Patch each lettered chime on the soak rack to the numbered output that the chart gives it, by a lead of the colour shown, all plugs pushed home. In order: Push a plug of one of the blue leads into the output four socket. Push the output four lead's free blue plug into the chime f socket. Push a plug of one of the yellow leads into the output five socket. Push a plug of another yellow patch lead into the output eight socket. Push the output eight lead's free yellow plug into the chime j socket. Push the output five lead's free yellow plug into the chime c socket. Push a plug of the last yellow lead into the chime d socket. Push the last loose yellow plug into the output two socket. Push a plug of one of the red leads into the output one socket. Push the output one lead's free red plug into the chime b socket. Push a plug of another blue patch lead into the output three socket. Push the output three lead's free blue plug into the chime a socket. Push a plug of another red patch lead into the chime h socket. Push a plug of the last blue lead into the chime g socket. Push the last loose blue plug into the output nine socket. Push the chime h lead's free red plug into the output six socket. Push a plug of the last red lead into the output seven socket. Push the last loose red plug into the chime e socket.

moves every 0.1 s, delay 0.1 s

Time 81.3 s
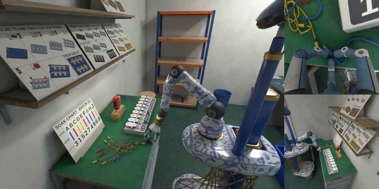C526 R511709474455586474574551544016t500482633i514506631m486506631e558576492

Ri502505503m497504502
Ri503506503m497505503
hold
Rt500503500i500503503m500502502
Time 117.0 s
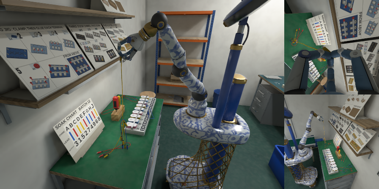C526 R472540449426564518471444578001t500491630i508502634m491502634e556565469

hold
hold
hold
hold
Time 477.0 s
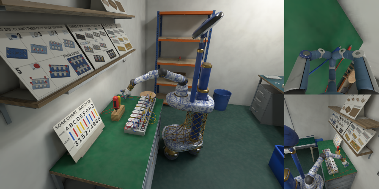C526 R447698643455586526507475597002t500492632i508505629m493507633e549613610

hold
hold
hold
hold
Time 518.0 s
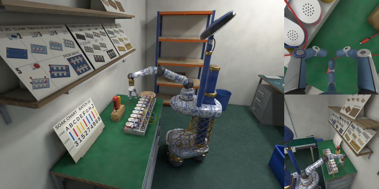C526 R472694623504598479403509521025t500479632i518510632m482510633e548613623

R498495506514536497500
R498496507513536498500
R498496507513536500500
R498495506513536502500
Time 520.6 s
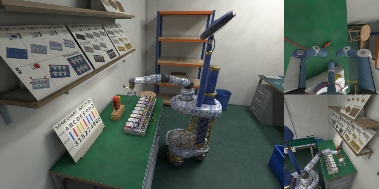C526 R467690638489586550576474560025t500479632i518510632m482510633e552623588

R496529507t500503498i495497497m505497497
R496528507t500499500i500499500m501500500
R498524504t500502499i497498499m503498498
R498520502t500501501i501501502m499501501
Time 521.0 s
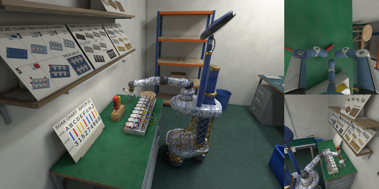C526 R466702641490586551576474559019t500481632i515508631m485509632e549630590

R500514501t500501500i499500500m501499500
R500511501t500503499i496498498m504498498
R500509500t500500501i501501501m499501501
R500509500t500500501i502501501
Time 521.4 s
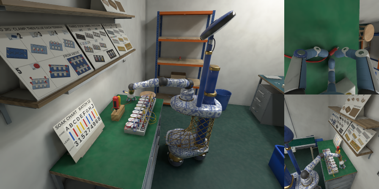C526 R465708641489586550576474560015t500483631i513507631m487507631e548632590

hold
R501505500
Rt500498502
Rt500497502m497501502
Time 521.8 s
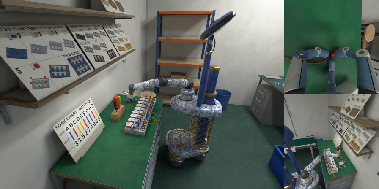C526 R465708641489586550576475560017t500484632i515509632m487509632e548632590

Rm496501502
hold
Rt500501502i498499501m499499502
Rt500504501i496498500m502498501
hold
Rt500504500i495497499m503497500
Rt500504500i500499500m503496500
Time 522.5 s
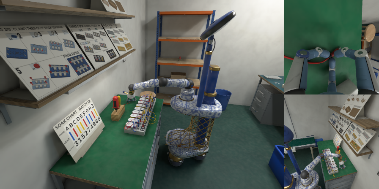C526 R465708641489586550576475560013t500487632i513508633m488509632e548632590

Rt500504500m503496500
Rt500504500m504497500
R500504501t500499500m504497500
Ri500500501m501498500
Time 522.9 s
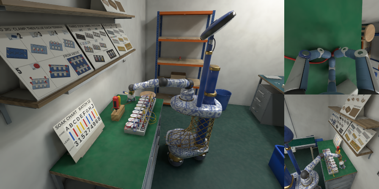C526 R465709641489586550576475560008t500490633i514508632m491507633e548633590

Rt500502498i496498498m503497497
Rt500504498i495498497m504496496
R500501501
R500497501
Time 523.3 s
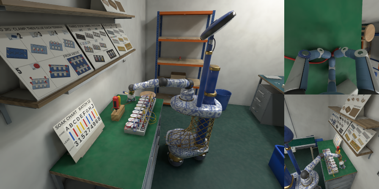C526 R465709641489586550576475560007t500490632i512507631m492506633e548633590

R500492501t500504498i497498499m505496496
R500486501i497498499m505495496
R500481500t500505497m506495495e502494498
R500478500
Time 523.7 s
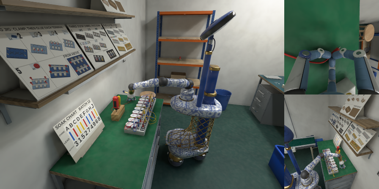C526 R465705641489586550576474560004t500490632i509505629m492506633e549630590

R500476500
R500477500
R500486500
R500494500
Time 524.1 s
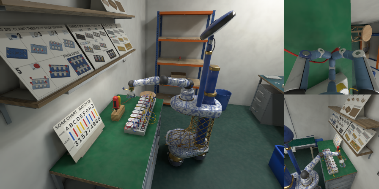C526 R465695641489586550576475560003t500491632i508505629m492506633e550626590

hold
hold
R502490502
R504479504500499499500
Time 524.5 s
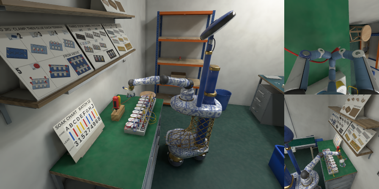C526 R465695641489586550576474560002t500491632i507504629m492507633e550626590

R509466509501496498500
R513459514502492496500
R517458519502486494500
R520463522503482491500
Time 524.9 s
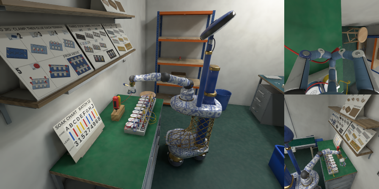C526 R469680646488585551570471565002t500491632i507504629m492507633e555614591

R522469524503479489500t500506497i498499500m507494495
R523475525503477489500t500506496i497499499m508493494
R524481528502477488500t500507496i496498498m509492493
R525485529501476488500t500507495
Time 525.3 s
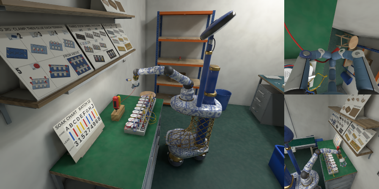C526 R478668656485585550541460582002t500491633i507504629m492507633e563599595

R526488530500476487500m509492492
R527490530499476487500
R527492530499476488500
R526494531499476488500
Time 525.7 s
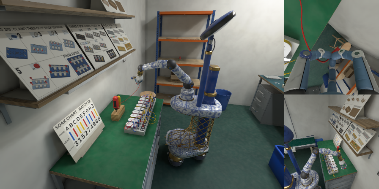C526 R489664668484588544503456590001t500491633i506504629m493507633e571588606

R527496531499476488500
R527498531499475488500
R527499531499475489500
R527499529500475490500
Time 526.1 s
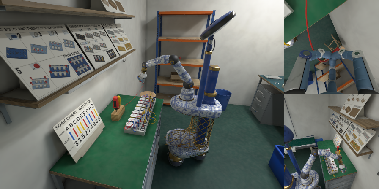C526 R501663681484591537464459584001t500491633i506504629m493507633e577581617

R526499516501475490500
R525499500502474490500
R518499481503474491500
R512500467504475492500
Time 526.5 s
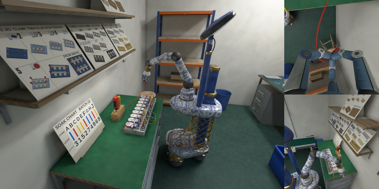C526 R511662685484593534431465564001t500491633i506504629m493507633e586575622

R508500460506475492500
R508500459508475493500
R508500460510476494500
R508501460511477494500t500506496i498499499m508493493
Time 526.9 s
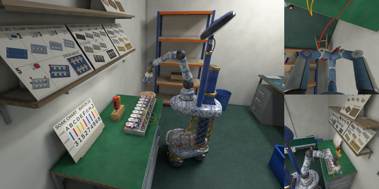C526 R515662669481591537410468531001t500491632i506504629m493507633e597571619

R507501460512476494500t500505497i499499500m507494495
R507502460514477494500
R508502461516478494500
R508502461517478494500t500506496m507493494
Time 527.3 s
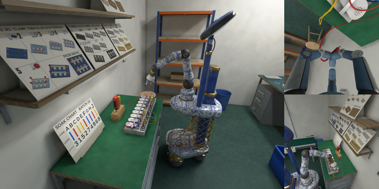C526 R517663653474585546404474494001t500491633i507504629m493507634e605569617

R507502461517479493500
R507503461518480493500
R507505461519480493500
R508505462519481492500e498504477
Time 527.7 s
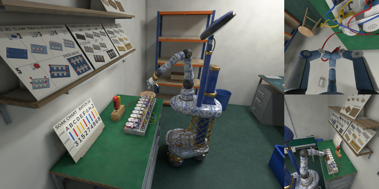C526 R520664637466574557409489460001t500492633i507504629m493507634e606569612

R508506462519482491500e496506472
R507507461519482490500
R507509461519483489500
R508512461517485489500
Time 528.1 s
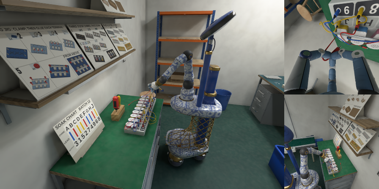C526 R523666621458562566423515437001t500491633i507504629m493507634e604572601

R508517459514487490500
R508523459512489490500
R507530465508492493500
R505534473504495495500
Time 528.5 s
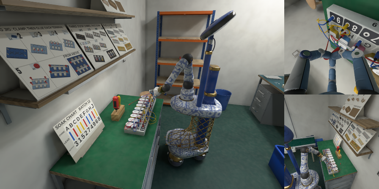C526 R526674604454555570439538430001t500491633i507504629m493507634e601579586

R503530485
R501523494t500507496i497498499m508492493
R500513498t500508495i496498498m509492492
R500506499t500507495i497498498
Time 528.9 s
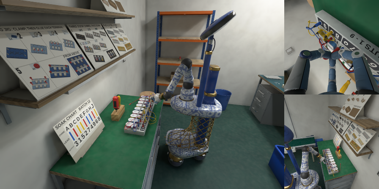C526 R527685598454554570442541430001t500492633i507504630m493507634e597585578

R500502500t500506496i498499499m507493494
hold
hold
hold
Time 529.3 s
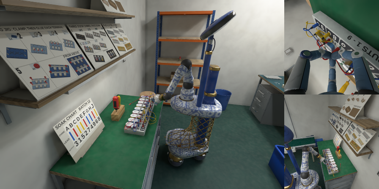C526 R527686598454555570442541429001t500492633i507504630m493507634e597585578

hold
R498503500501500501500
R495507500
R495508501
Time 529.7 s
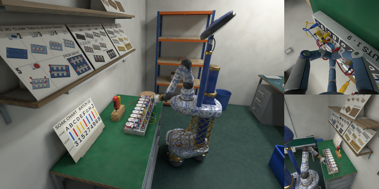C526 R526688598453554570442541430001t500492633i507504630m493507634e596587576

R496506502
R496504502
R496504501
R497503502
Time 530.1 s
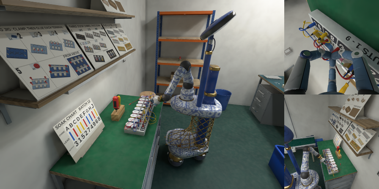C526 R524690599453554570442541430001t500492633i507504630m493507634e595589575

R497502502
R497502502
R497503501
R499502500499499499500
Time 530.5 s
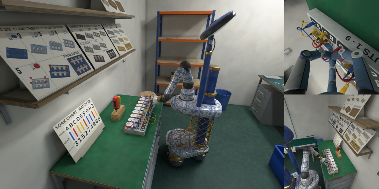C526 R523691599453554570442541430001t500492633i506504629m493507634e594589575

R501502500497499498500t500507495i497498498m509492492
R502502500494500497500t500508495i496498498m510492492
R502502499493500495500t500508494i496498497m510491491
R502502499492500494500
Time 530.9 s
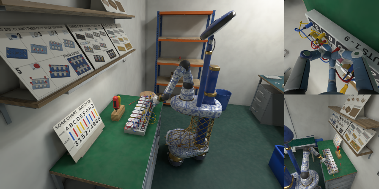C526 R524691599455560566444539427001t500492633i506504630m493507634e594587578

R502501499492500495500
R501501500494500496500
R500502499495500497500
R500502499
